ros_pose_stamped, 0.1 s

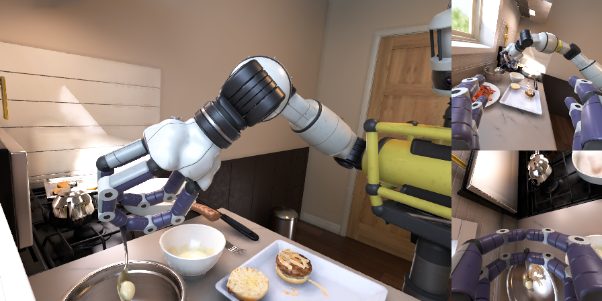R 1005 -175 158, 58 -38 -72, -81 -24 -53, 0, tips 29 -13 210, 29 9 211, -29 14 211, -29 -14 211. L 600 310 247, 38 -92 -7, -88 -38 28, 202, tips 29 117 235, 29 -117 234, -29 -117 234, -29 117 234. Camera 1062 310 381, -50 -85 -19, -87 49 7
right_pose: {position: {x: 1.0052, y: -0.1749, z: 0.1577}, orientation: {x: -0.696, y: 0.612, z: -0.371, w: 0.056}}
right_gripper: {position: 0.0000}
right_thumb: {thumb_x: 0.0295, thumb_y: -0.0132, thumb_z: 0.2102}
right_index: {index_x: 0.0295, index_y: 0.0094, index_z: 0.2106}
right_middle: {middle_x: -0.0295, middle_y: 0.0135, middle_z: 0.2106}
right_ring: {ring_x: -0.0295, ring_y: -0.0136, ring_z: 0.2106}
left_pose: {position: {x: 0.5998, y: 0.3100, z: 0.2472}, orientation: {x: 0.658, y: -0.319, z: 0.506, w: 0.457}}
left_gripper: {position: 0.2017}
left_thumb: {thumb_x: 0.0295, thumb_y: 0.1169, thumb_z: 0.2345}
left_index: {index_x: 0.0295, index_y: -0.1169, index_z: 0.2345}
left_middle: {middle_x: -0.0295, middle_y: -0.1169, middle_z: 0.2345}
left_ring: {ring_x: -0.0295, ring_y: 0.1169, ring_z: 0.2345}

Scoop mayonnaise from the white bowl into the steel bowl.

right_pose: {position: {x: 1.0007, y: -0.1639, z: 0.1655}, orientation: {x: -0.679, y: 0.595, z: -0.430, w: 0.024}}
right_thumb: {thumb_x: 0.0295, thumb_y: -0.0112, thumb_z: 0.2098}
right_index: {index_x: 0.0295, index_y: 0.0076, index_z: 0.2091}
right_middle: {middle_x: -0.0295, middle_y: 0.0112, middle_z: 0.2096}
right_ring: {ring_x: -0.0295, ring_y: -0.0114, ring_z: 0.2096}
left_pose: {position: {x: 0.5998, y: 0.3102, z: 0.2472}, orientation: {x: 0.658, y: -0.319, z: 0.507, w: 0.457}}
